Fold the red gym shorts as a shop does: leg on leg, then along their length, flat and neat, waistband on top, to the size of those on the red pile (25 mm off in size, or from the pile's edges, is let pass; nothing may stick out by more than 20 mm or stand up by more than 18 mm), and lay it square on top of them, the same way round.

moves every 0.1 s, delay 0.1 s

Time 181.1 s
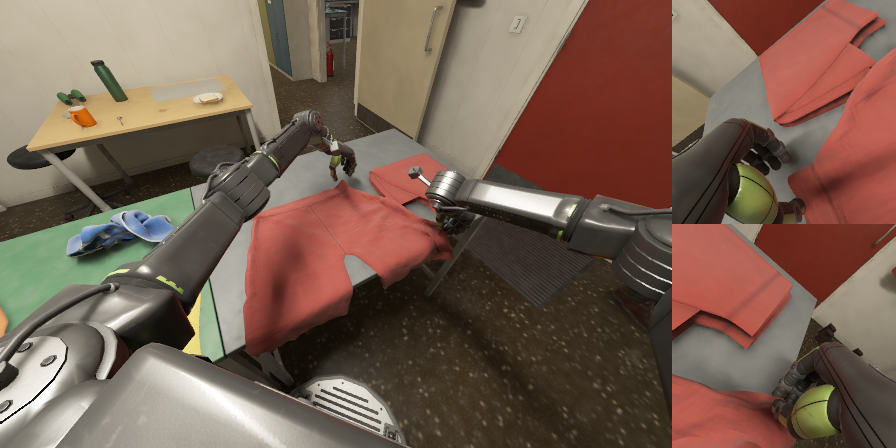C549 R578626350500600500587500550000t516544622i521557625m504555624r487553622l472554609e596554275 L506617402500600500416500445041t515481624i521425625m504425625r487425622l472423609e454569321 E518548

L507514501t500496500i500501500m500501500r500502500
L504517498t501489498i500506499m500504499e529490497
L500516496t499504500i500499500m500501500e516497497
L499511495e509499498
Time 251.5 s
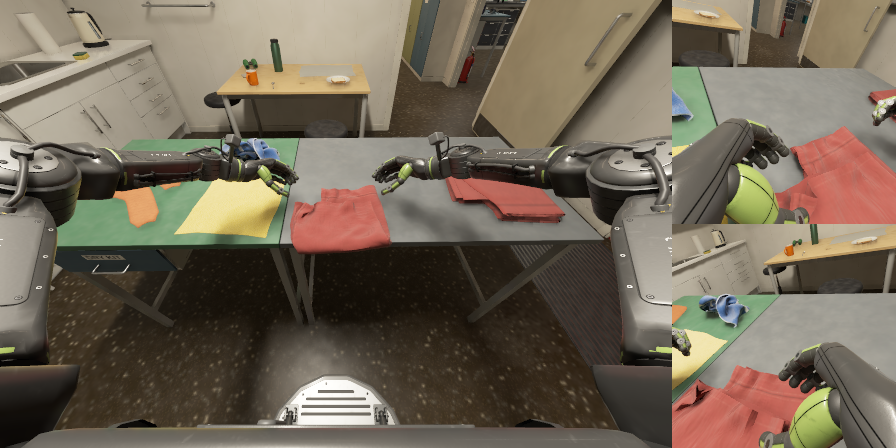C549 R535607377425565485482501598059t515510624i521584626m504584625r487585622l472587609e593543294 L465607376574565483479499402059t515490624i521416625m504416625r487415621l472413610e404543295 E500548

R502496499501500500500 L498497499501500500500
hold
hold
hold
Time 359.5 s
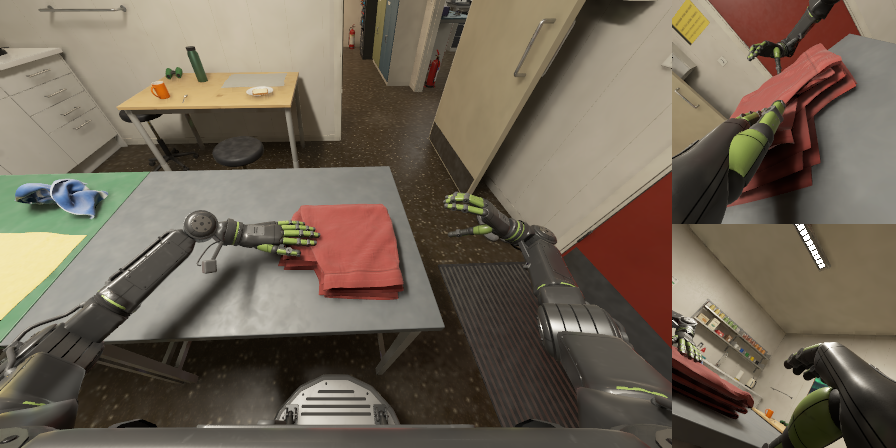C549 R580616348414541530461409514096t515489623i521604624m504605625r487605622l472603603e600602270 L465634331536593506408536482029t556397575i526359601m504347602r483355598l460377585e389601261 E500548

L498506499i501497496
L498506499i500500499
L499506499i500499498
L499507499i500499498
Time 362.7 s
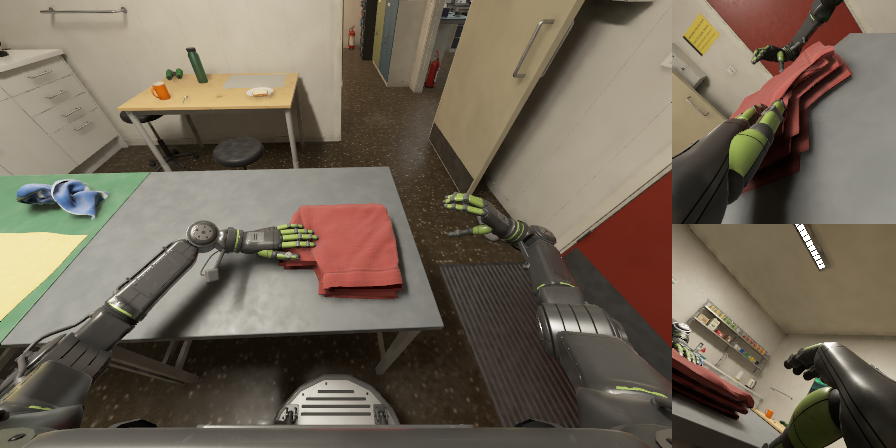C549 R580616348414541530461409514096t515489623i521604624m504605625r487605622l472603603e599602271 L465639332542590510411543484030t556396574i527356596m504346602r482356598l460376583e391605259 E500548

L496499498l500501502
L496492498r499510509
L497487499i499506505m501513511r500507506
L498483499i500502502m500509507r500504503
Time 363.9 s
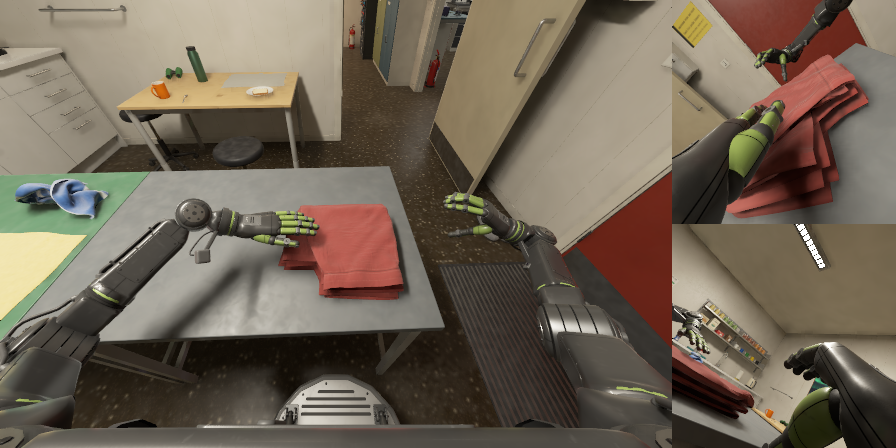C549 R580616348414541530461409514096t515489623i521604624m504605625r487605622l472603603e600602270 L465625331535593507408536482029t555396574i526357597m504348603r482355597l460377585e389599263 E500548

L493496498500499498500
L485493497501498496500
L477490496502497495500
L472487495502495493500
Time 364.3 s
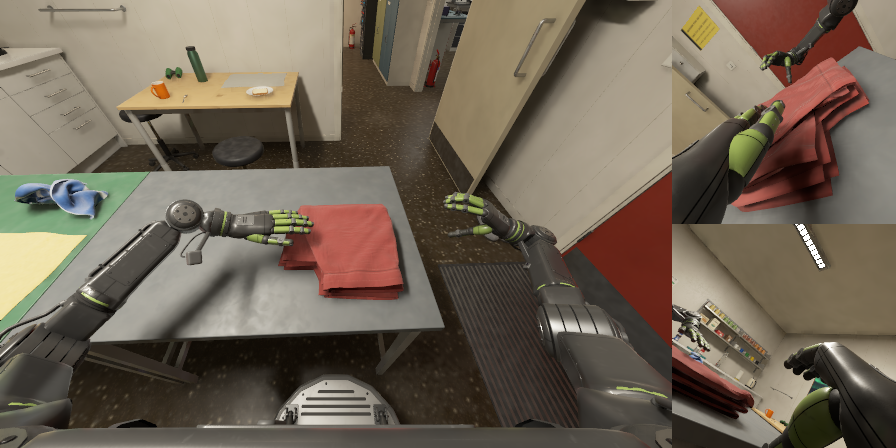C549 R580617348414541530461409514096t515489623i521604624m504605625r487605622l472603603e599602270 L461623331539592508410540481030t555396574i526357597m504347602r482355597l460377585e387598260 E500548

L469486496502495492500
L468487497502495492500
L468489497502494492500
L469490497503494491500e489494479
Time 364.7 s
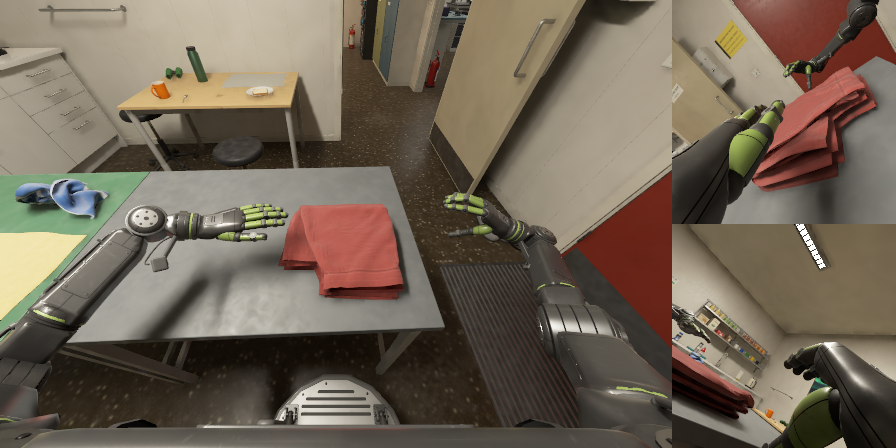C549 R580616348414541530461409514096t515489623i521604624m504605625r487605622l472603603e600602270 L448617330549586515418551475030t555396574i526357597m504347602r482355597l460377585e381596251 E500548

L469491497504495490500e493497480
L469492498505495489500
L471493499505494488500
L473495499506494487500
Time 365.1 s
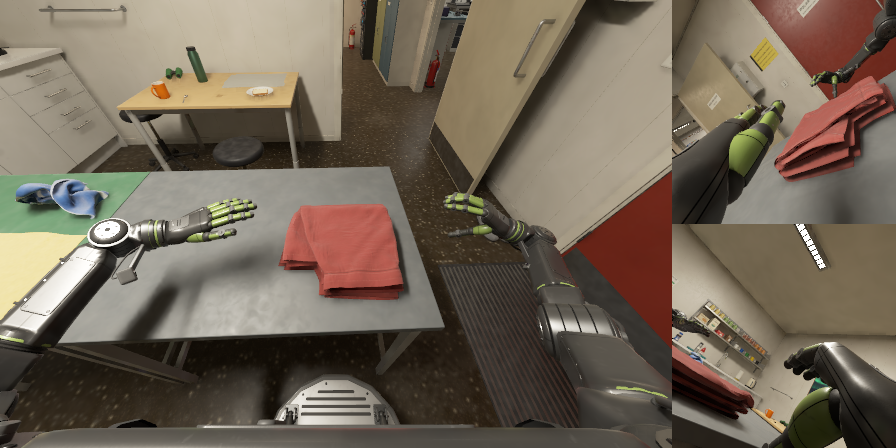C549 R580617348414541530461409514096t515489623i521604624m504605625r487605622l472603603e600602270 L434613330560576525430565472030t555396574i526357597m504347602r482355597l460377585e378595241 E500548

L473495500507495486500
L473496501507495486500
L474497502506495486500
L476498502506495487500e517521501
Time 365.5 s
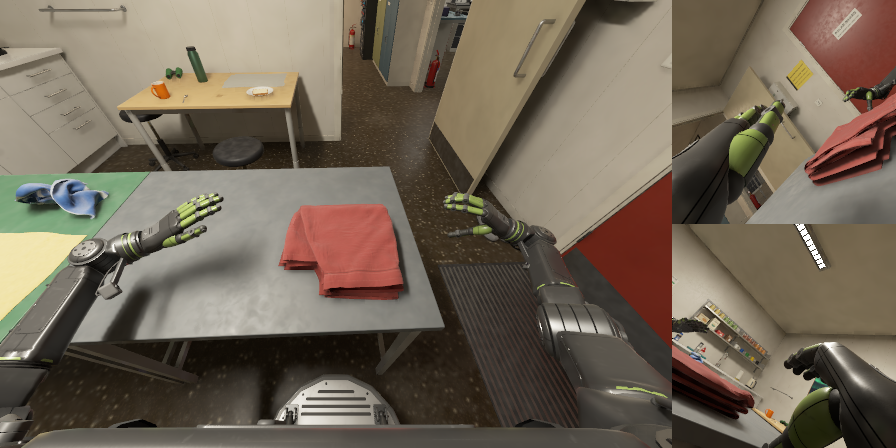C549 R580617348414541530461409514096t515489623i521604624m504605625r487605622l472603603e600602270 L422611331572558538448582474030t555396574i526357597m504347602r482355597l460377585e381602236 E500548

L483498501505496490500e516519503
L490499500503497494500e511512502
L496499500
hold
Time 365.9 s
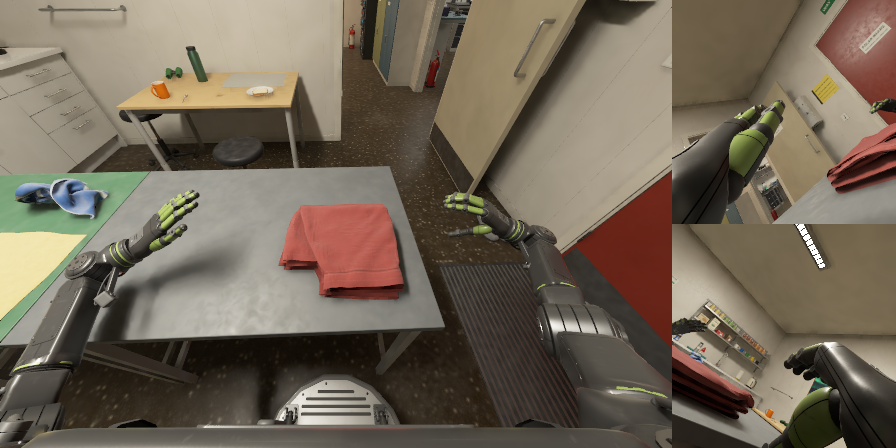C549 R580616348414541530461409514096t515489623i521604624m504605625r487605622l472603603e600602270 L416610332577545545461589477030t555396574i526357597m504347602r482355597l460377585e388609237 E500548

L500499499500500500500
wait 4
L501499499
hold
hold
hold
Lt503502501i500501502m500500501
Lt519519511i499509510m500506506r501502502
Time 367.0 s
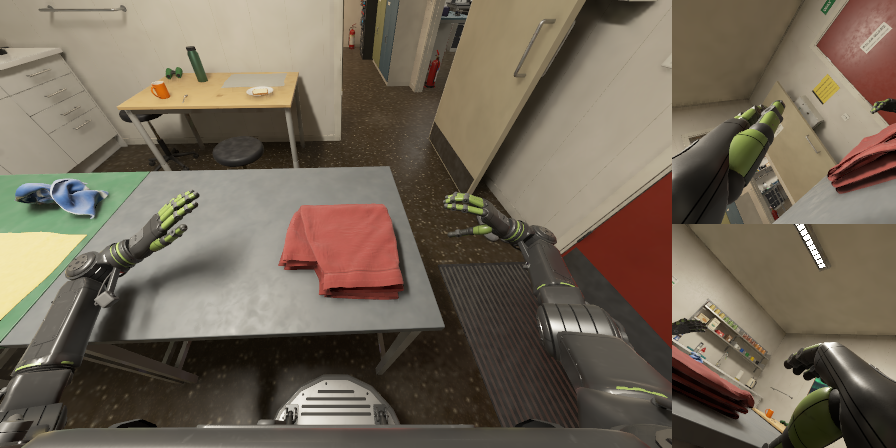C549 R580616348414541530461409514096t515489623i521604624m504605625r487605622l472603603e600602270 L416610332577545545461589477030t555396574i526357597m504347602r482355597l460377585e388609237 E500548

Lt522548530i497520518m500520516r502511511l502503504
Lt500575544i496528521m500537521r504521517l505508510
Lt456590540i496526516m500537516r504526518l509514514
Lt441572522i497519510m500524508r503526514l509515513
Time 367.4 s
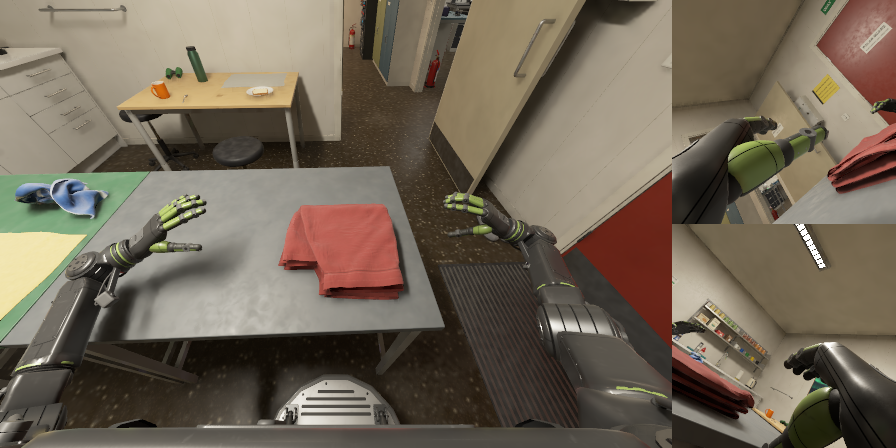C549 R580616348414541530461409514096t515489623i521604624m504605625r487605622l472603603e600602270 L416610332577545545461589477052t577438602i524375614m504367618r484366608l462380589e388609237 E500548

Lt458540505m500512502r502517508l506510508
Lt483520497r501510503l503505504
Lt491508498i500502501
hold
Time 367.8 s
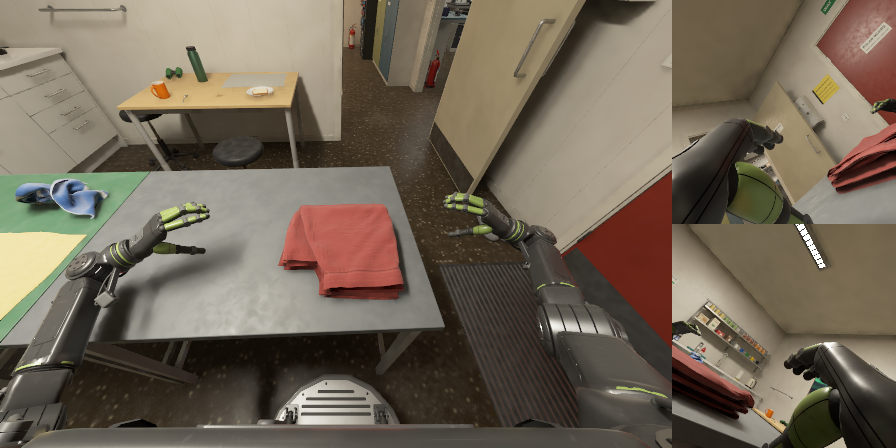C549 R580616348414541530461409514096t515489623i521604624m504605625r487605622l472603603e600602270 L416610332577545545461589477096t521510624i521394624m504393625r488393622l471396602e388609237 E500548

hold
hold
hold
hold
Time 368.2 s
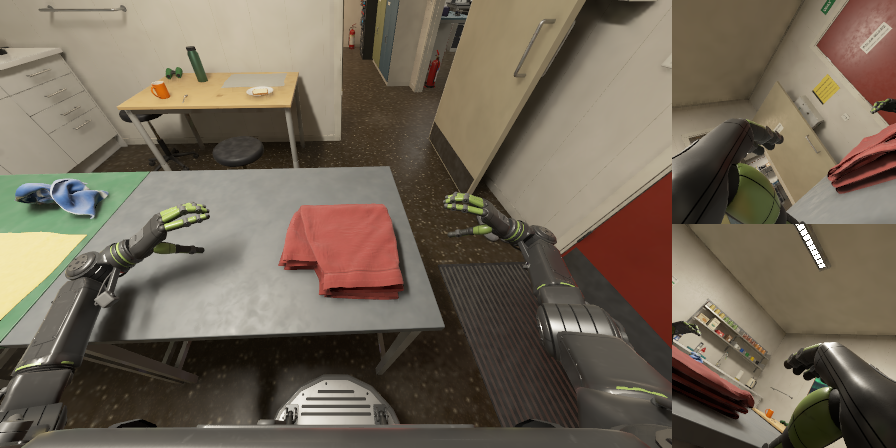C549 R580616348414541530461409514096t515489623i521604624m504605625r487605622l472603603e600602270 L416610332577545545461589477096t515512623i521394624m504393625r488393621l472396602e388609237 E500548

hold
hold
hold
hold
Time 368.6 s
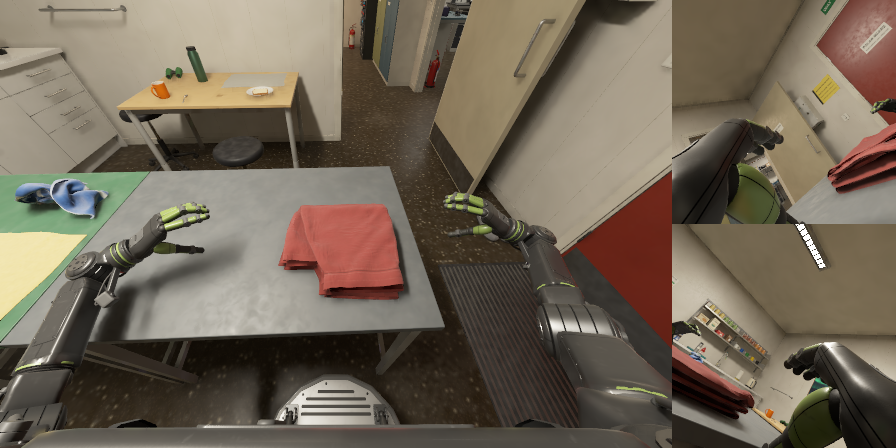C549 R580616348414541530461409514096t515489623i521604624m504605625r487605622l472603603e600602270 L416610332577545545461589477096t515512623i521394624m504393625r488393621l472396602e388609237 E500548

hold
hold
hold
hold
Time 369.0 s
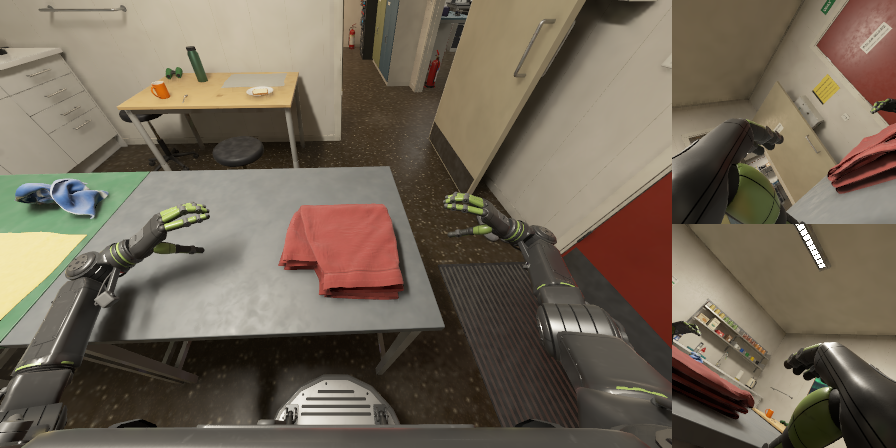C549 R580616348414541530461409514096t515489623i521604624m504605625r487605622l472603603e600602270 L416610332577545545461589477096t515512623i521394624m504393625r488393621l472396602e388609237 E500548

done
